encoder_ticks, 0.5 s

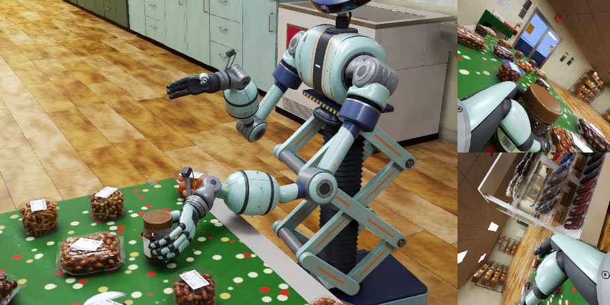R joints 28 13 -32 134 -6 -68 128, 543 -22 301, 58 81 8, 80 -56 -19, 94, tips 15 -6 125, 21 102 126, 4 104 126, -12 102 122. L joints 33 13 -5 70 -45 -51 138, 755 432 60, 94 8 -33, 8 -100 0, 52, tips 15 -9 124, 20 -76 124, 4 -77 125, -12 -82 121. Torso joints 246. Camera 962 1655 770, -29 -88 -37, -95 31 0
2365,2195,1684,3577,1985,1273,3509,94,15,-6,125,21,102,126,4,104,126,-12,102,122,2426,2197,1993,2846,1534,1470,3623,52,15,-9,124,20,-76,124,4,-77,125,-12,-82,121,246

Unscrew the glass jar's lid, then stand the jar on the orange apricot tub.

2497,2216,1607,3533,2102,1155,3395,85,16,2,127,21,98,126,4,99,126,-12,101,122,2299,2203,1942,3096,1569,1366,3578,37,17,-49,117,20,-49,117,4,-60,121,-12,-75,121,247
